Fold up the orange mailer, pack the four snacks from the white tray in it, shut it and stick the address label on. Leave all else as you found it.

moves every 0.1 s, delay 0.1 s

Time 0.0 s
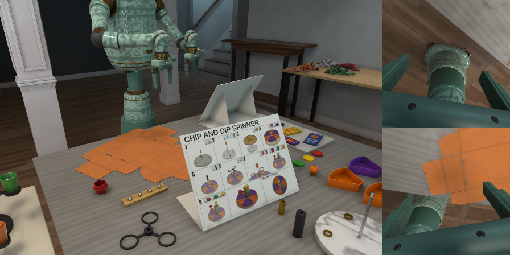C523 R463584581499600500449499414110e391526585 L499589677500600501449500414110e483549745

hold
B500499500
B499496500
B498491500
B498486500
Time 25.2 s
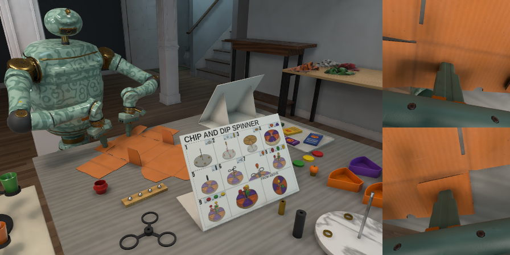C523 R392649546507599513447515416000e338589486 L413650583492599488447486416000e441592659

R480473469489497506515e497473488 L521468535510506493514
R479483467492488505500 L522472531508516495500
R480492468496478503529 L520475521504527498520
R483498472498472501500 L516481506501532500500
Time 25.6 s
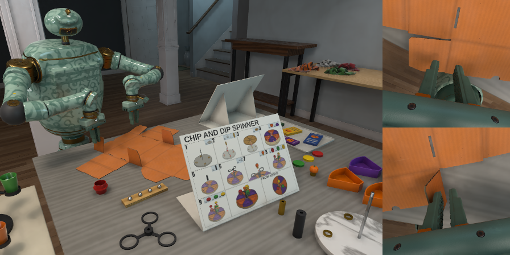C523 R384640533500600501457501410027e331581480 L422636595500600499434499425036e444581665

R486500479499471500514 L512489492501533500512
R491501487499471500500 L509497479501533499500
R494502492499470500513 L506502471500533499512e499513471
R497502497500470500500 L505505468500532500500
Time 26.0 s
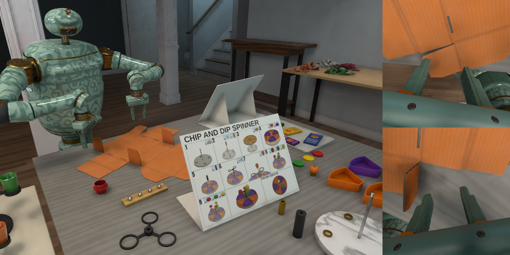C523 R379640526500600500498500400055e324581478 L427633590500600500406500465061e445582658

R498502500500471500513 L504506467500532500512
R499502501500471500500 L504505466499532499500
R499502502500471500514 L504505466499532499511
R500502503500471500500 L504507465499532499500
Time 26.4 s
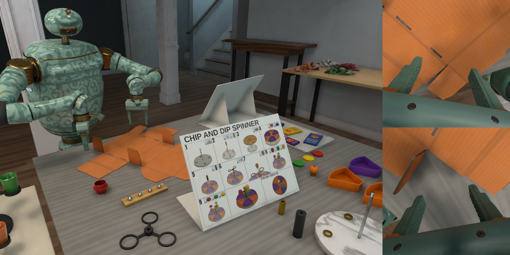C523 R379641525500600500541501409081e323583478 L429635576499600500401499511085e443587645

R501503504500471499513 L502511463499531499505e486518465
R502503505500471499500 L499523459499525499500
R504503510500472500504 L494535458499517499500
R513504523499479500500e525513512 L494536470499508499500
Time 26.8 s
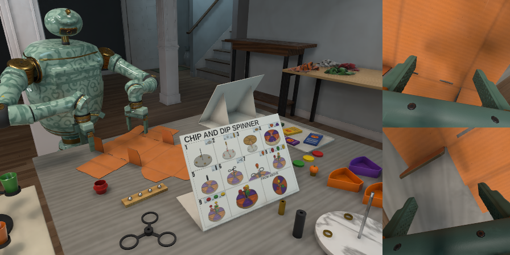C523 R379642527500600500575500434100e325586480 L429643559499600501413499550090e435595629

R519504534499488500500 L496530485
R515502527500495500500 L498517495
hold
hold
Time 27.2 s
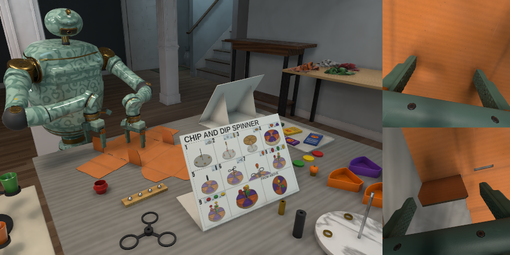C523 R386643537499600500585501447100e336589485 L428653553499600500415499553090e431600625

hold
L500500501500500500500
L500500501
R499502500 L503490509500499500482
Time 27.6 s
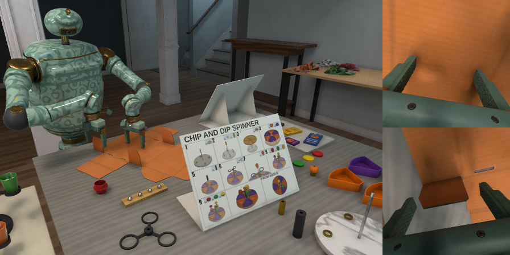C523 R386643537499600500585501447100e336589485 L428653553499600500415500553090e431600625

R499507500 L509473525500498500500
R500510501 L511468539500491500469
R500510502 L508477544500481500500
R499510501 L504489543501473500489
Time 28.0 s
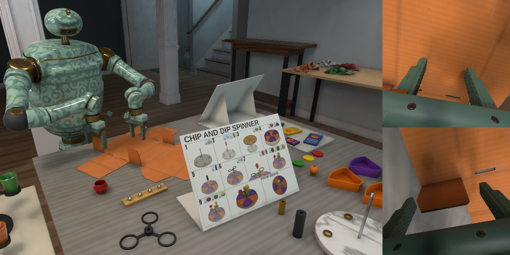C523 R386647537499600500585501447100e335591485 L431644564500600499411500545058e438594638

R499510500 L502495540501470501500
R499510500 L501498539501469501489e505495537
R499509501 L501499539501470501500
R499508501 L501499539500470501489
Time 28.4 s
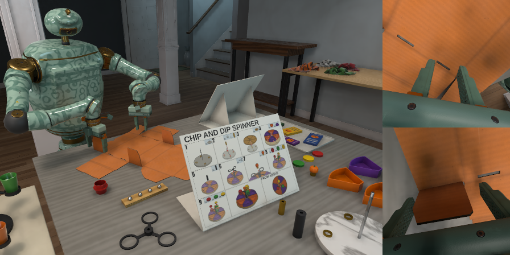C523 R385651537499600500585501447100e334594486 L433642580500600500400500504036e441591654

R500506500 L501498538500469500500
R500505500 L501498538501469500489
R499504500 L501499538501469501500
R499504501 L501500538500470501493
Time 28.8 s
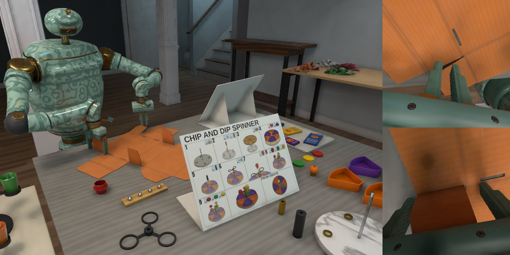C523 R386654537499600500585501447100e333595487 L434641596500600500408500461014e441587670

R499505501 L500501537500470501500
R499506501 L499511532501470501495
R499508501 L497527525501470500500
R499508501501500501500 L497529516500477500500
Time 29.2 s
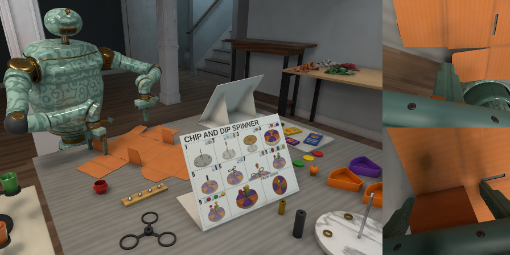C523 R386654537501600499585499447099e333596487 L434644610500600500434500425000e437586684

R498508501 L498516507500489500500
hold
hold
hold
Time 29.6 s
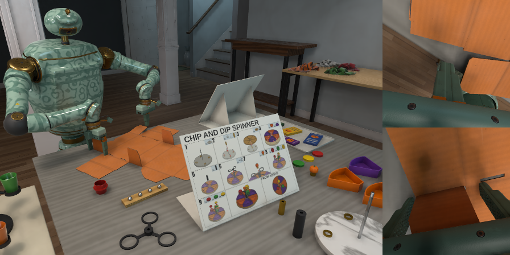C523 R386654537502600499585497447099e333596487 L433651613500600500446500416000e436587685

L496500493
L492500486e503509486
L491495486
L493487489
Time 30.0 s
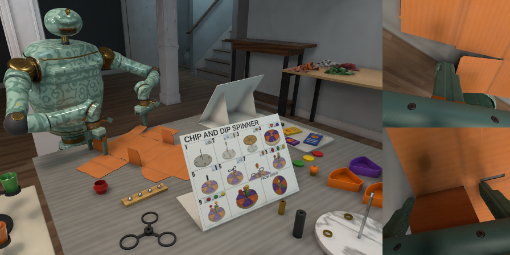C523 R386654537502600499585497447099e333596487 L430650609500600500446500416000e437589681

L493481488
L490479483
L485482476
L481488469499501501500
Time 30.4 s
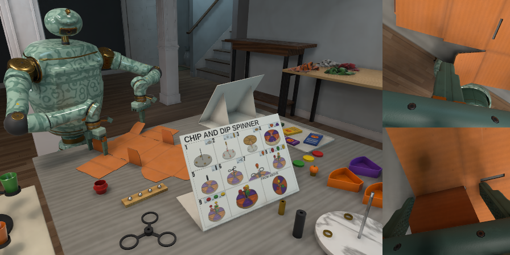C523 R386654537502600498584497447099e333596487 L427641604501600501447501415000e441586674

L477499464497501503500
L478507464495500503500
L480514469492500504500
L481520472491500506500e488528490
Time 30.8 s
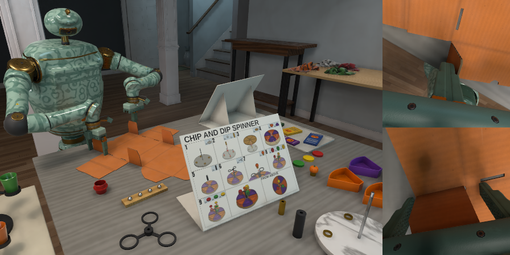C523 R386654537502600499584497447099e333596487 L418643590496600494446493416000e441591662

L487523479492500505500
L492522487493500504500
L496517493
L498512497
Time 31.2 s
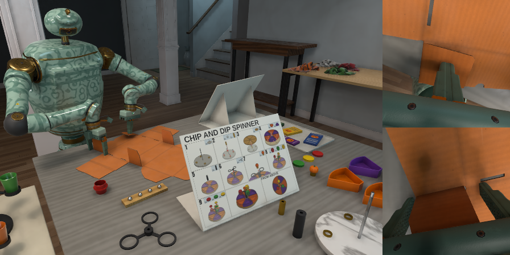C523 R386654537502600499584497447099e333596487 L413652583490599486447483417000e436600661

L499508499
L499507500
L500508500
hold
hold
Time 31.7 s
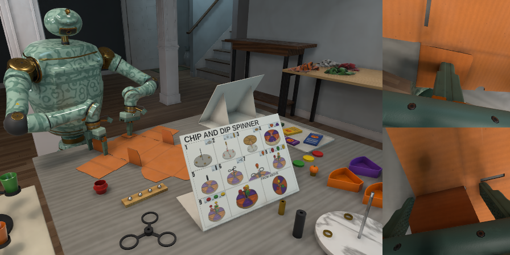C523 R386654537502600499584497447099e333596487 L413653583491598485447482417000e436601661

R499505501 L504489507503500498500
R498503501 L509471515507501496510
R498500501 L517463526510503494507
R498498501 L522468534511506493514
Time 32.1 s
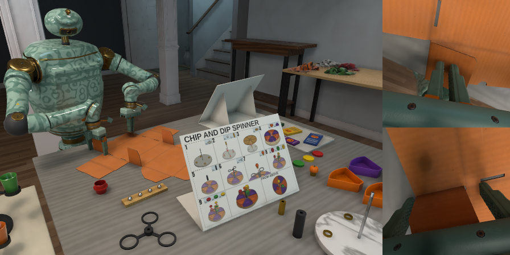C523 R386654537501600499585498447100e333596487 L417644589495600493445492417004e441592661

R499496501 L523472531507516495500
R500494501 L521474521503527498520e503483517
R500494501 L516481506501532499500e501494506
R499494502 L512489493501533500512
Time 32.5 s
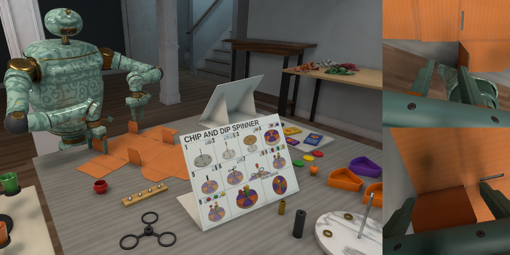C523 R386652537500600500585500447100e334594487 L426633597500600499421499439038e443584667

R500494502 L508497479501533500500
R500494502 L506502471500532500512
R500495502 L504505468500532499500
R500495502 L503506467499532499512
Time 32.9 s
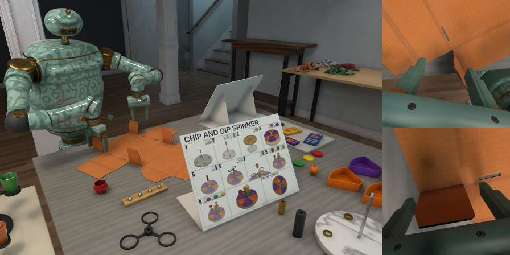C523 R386650538500600500585500447100e335593486 L429634586499600500401499483062e443587656

R500494502 L504505466499532499500e493516466
R500494502 L504506465499533499511e490516465
R500494502500501500500 L503507465500533499500e489515465
R500495502 L502511463499531499505
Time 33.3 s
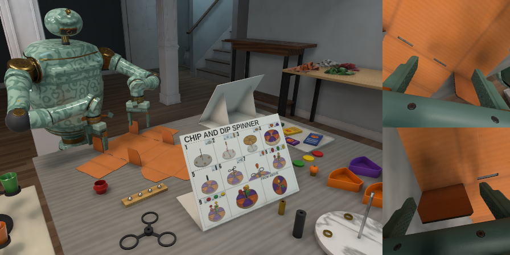C523 R386647539500600500584500446100e336591486 L431636571499600501405499530085e440593642

R500495503 L498523459499524500500
R500494503 L494535458499516499500
R500494502 L493536470499508499500
R500495501 L495530484
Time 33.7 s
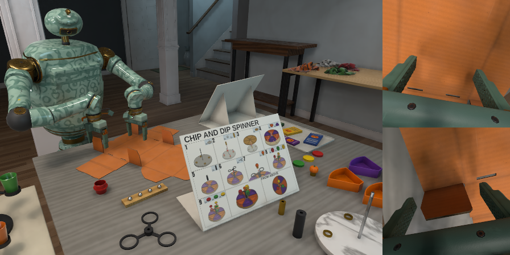C523 R387645539500600500584500446100e338590486 L429649555499600501416498554090e431601627

R500497502 L498517495499500499500
L499506499
hold
hold
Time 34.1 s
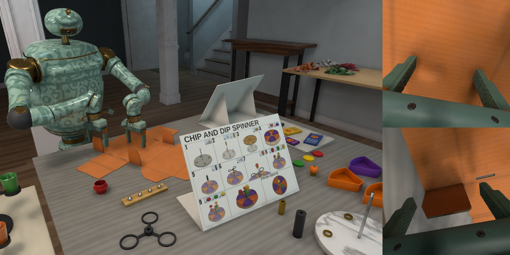C523 R387644540500600500584500446100e338590486 L429653554499600500416499555090e428603626

hold
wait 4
L499501501
L499504501
L499506501
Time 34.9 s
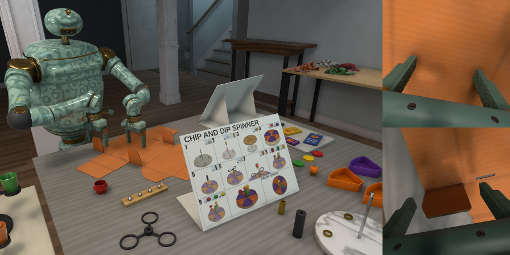C523 R387644540500600500584500446100e338590486 L428654554499600500416499554090e428604626

L499506500
L499507500
L499509500
hold
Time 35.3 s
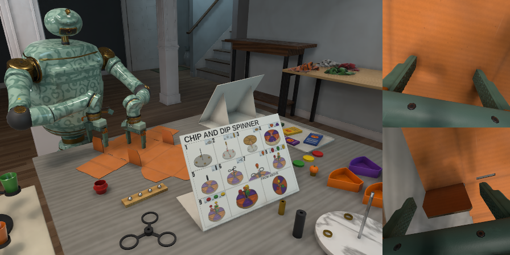C523 R387644540500600500584500446100e338590486 L428654554500600500416500554090e428604626

hold
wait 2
R505498497 L499510500
R509496494
R512492492
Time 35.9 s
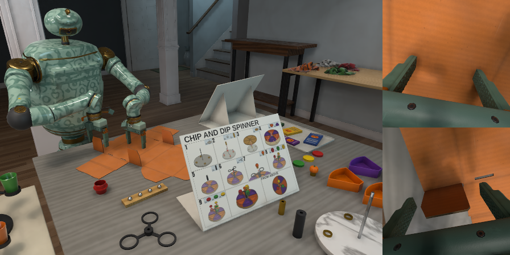C523 R388644539500600500584500446100e339589486 L428654554500600500416500554090e428604626

R513488491500499500500
R515485490
R519483488
R523485486e509493502
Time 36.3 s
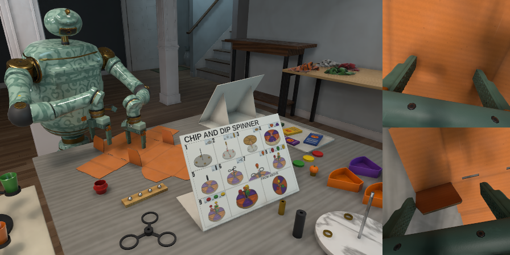C523 R394638535499600501585501447102e341585485 L428654554500600500416500554090e428604626

R526488484 L499510501
R527494482
R528499481
R526506482
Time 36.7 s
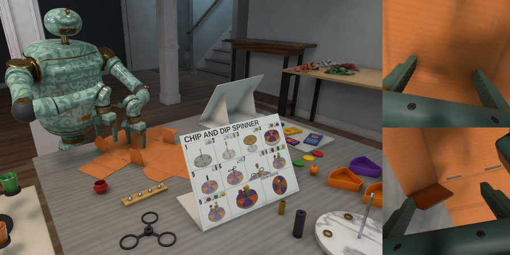C523 R404632529497600502585503447102e346581487 L429654554500600500416500554089e428604626

R524510484
R519513487
R514515490
R511516492
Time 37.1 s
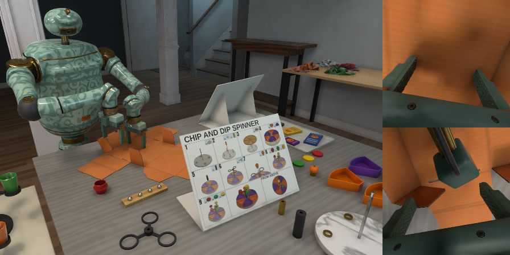C523 R412633524497600502585504447100e350582489 L429654554499600500416500554089e428604626

R509517493
R506516495
hold
hold
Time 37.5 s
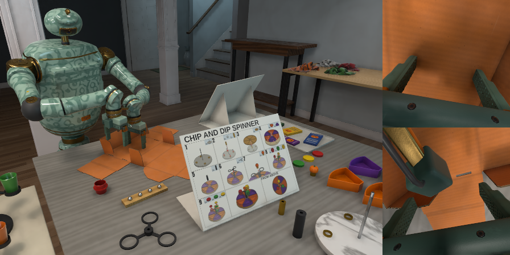C523 R415634522497600502584504447098e351582490 L429654554499600500416500554089e428604626

hold
L498485503500500500480
L496460506501499500468
L490443511
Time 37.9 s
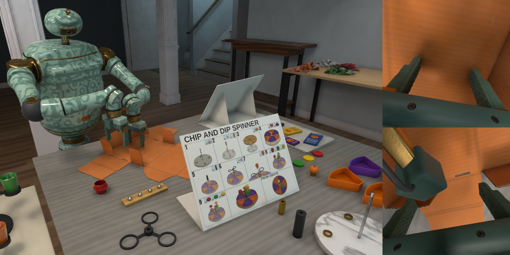C523 R415634522497600501585503447098e351582490 L428647555499600500415499553057e431601626

L481446517
L469461525
L461482530501500500494
L468513525e499511514
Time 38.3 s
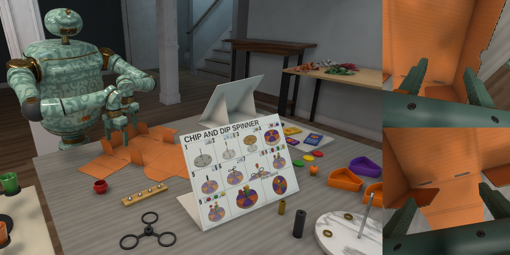C523 R415634522497600501585503447098e351582490 L417631564501600499415501553051e439590632

L481538514501500501475e486532512
L493541505e483533508
L501531500501500500494e487523505
L502517499
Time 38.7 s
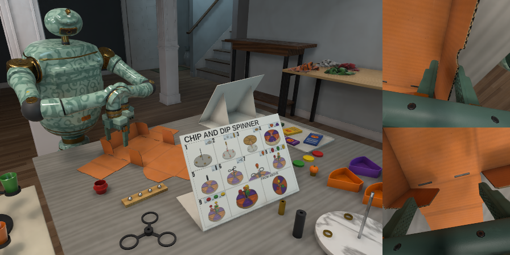C523 R415635522497600501585503447099e351583490 L412645568500600501415499553020e434601636

L501508499500500500480
hold
hold
hold
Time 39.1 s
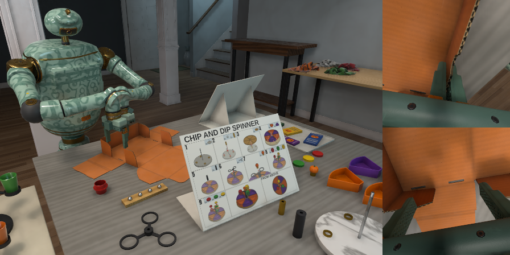C523 R414637522499600501585502447100e350584490 L413647567500600501416499554003e433602636

L499501500
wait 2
L499503500
L499505500
L499508500
L499509500
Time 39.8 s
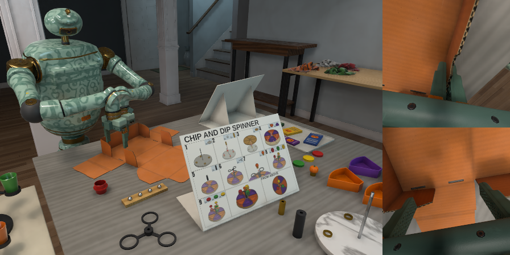C523 R414636522499600500585501447099e350584490 L413647567500600501416500554003e433602636

L499510500
hold
hold
L500509501
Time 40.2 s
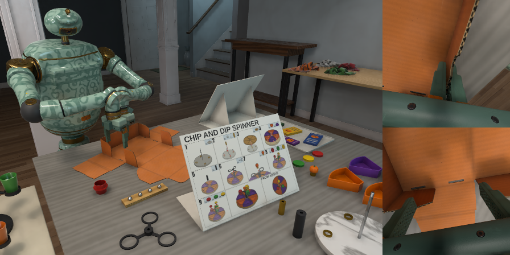C523 R414637522499600500585501447099e350584490 L413647567500600500416499554003e432603636

L500509501
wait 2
R507487493500501499503
R515474484500502499504
R527479474499503499500
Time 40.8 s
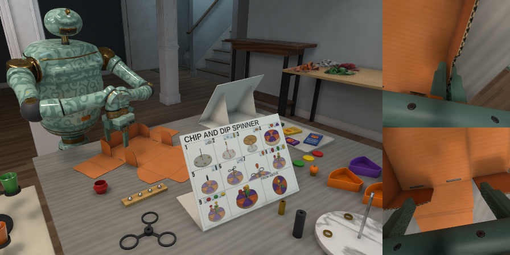C523 R417631519500600501584501445103e351580490 L413647567500600500416500554003e432603636

R535498470499503500500
R535516472
R527527480500501499500
R513533490
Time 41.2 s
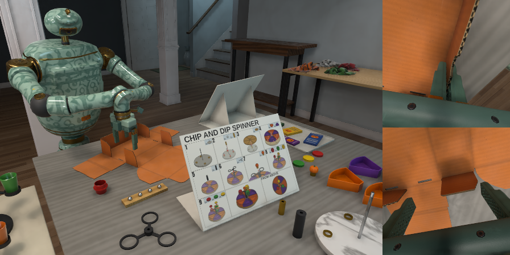C523 R430635508499600501582501443103e359581497 L413648567500600500416500554003e432603636

R501532499
R494519504
R490504506
R488492508
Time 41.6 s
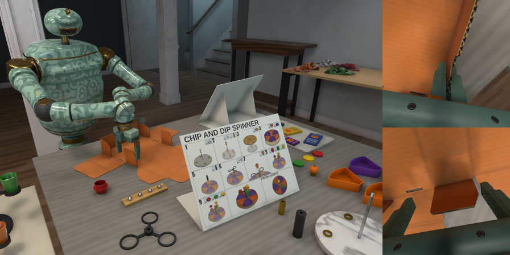C523 R429643509500600500582500443104e357586497 L413648567500600500416500554003e432603636

R486487509
R484485511
R481486513501500501494
R479489515
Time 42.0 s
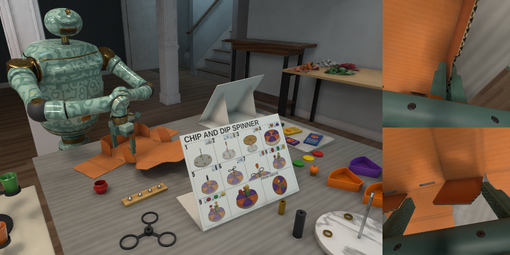C523 R423637513501600499582498443102e353583492 L413648567500600500416499554003e432603636

R478492516501500502476
R478497515e492502494
R478503514501499503493
R482506512
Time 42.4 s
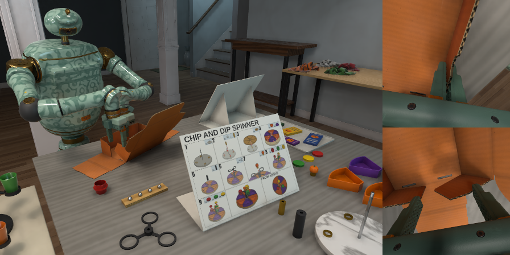C523 R415633519502600499582498443073e348583489 L413648567500600500416500554003e433603636

R485507510
R488507508
R490507506
R490507505
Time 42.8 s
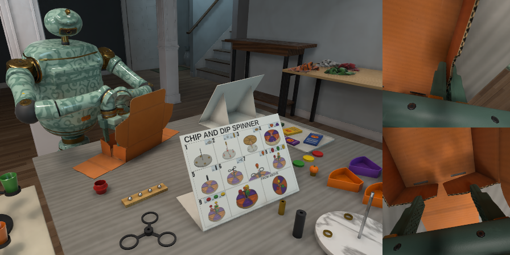C523 R410635522501600499582499443073e346584488 L413648567500600500416500554003e432603636

R491507504
R494505503
hold
hold
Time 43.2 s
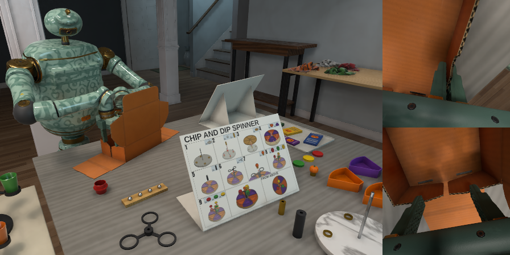C523 R408636523501600499582499443072e345584487 L413648567500600500416500554003e432603636

hold
R498505501
R498508500501498501500
R498510500
R498512500501498502500
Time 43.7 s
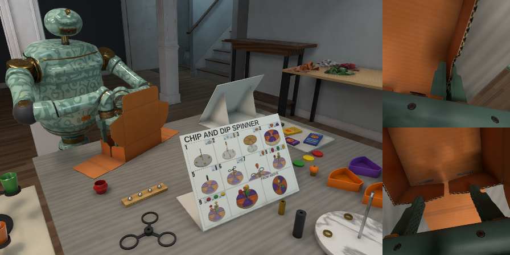C523 R408636523501600500583499445071e344585487 L413648567500600500416500554003e432603636

R500513501500496502500
R502514503500492501500
R503514505500489501506
R504514505500488501500
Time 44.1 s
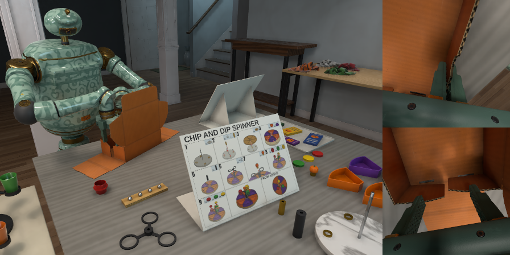C523 R409636524500600500588500452072e346585488 L413648567500600500416500554003e432603636

R504514505501488501510
R505514504501490501500
R504515504501493502508
R504514503500495502500
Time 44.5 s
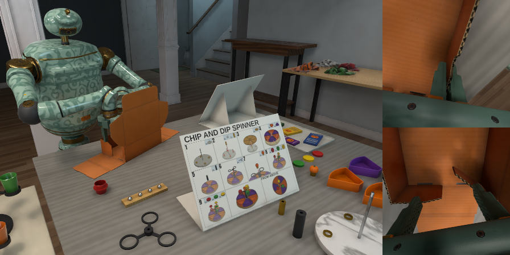C523 R411636526501600500594499465085e348586490 L413648567500600500416500554003e432603636

R501514502501497502508
R500514501
hold
hold
hold
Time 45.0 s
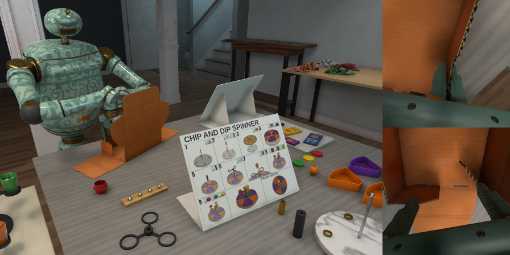C523 R412636526501600500595499467092e349586490 L413648567500600500416500554003e432603636

hold
hold
hold
L501501499500500500500
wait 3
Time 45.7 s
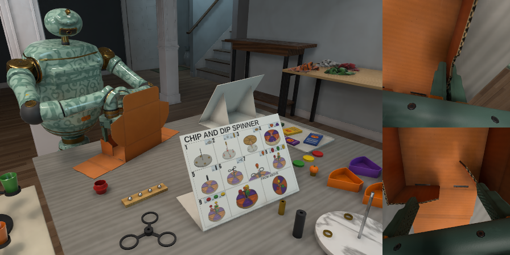C523 R412636526501600500595499468092e349586490 L413648567500600500417499555003e433603636

L500500500500500500500
hold
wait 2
L500500500500499500527
hold
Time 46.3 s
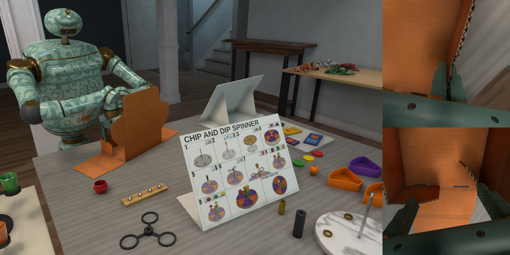C523 R412636526501600500595499468092e349586490 L413648567500600500417499556003e433603636

hold
hold
L500495499500498500500
L500475500500497500500
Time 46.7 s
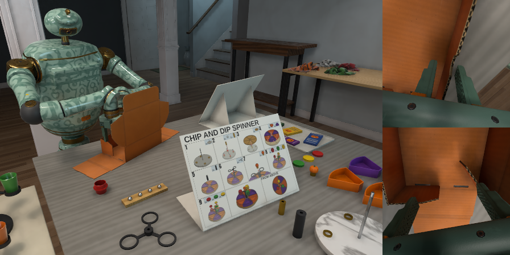C523 R412636526501600500595499468092e349586490 L413647567500600500417499555030e433602636

L503457504501495500494
L515457516501486500500
L527468527500476500493e520470529
L534481535500470501500e515481541
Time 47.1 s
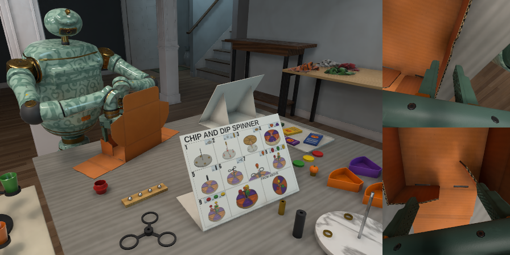C523 R412636526501600500595499468092e349586490 L417632571500600500409500542017e442588640

L538491538500468501494e510486546
L539498538501467500500e505490546
L540503537501467500500
L539509535500467500500
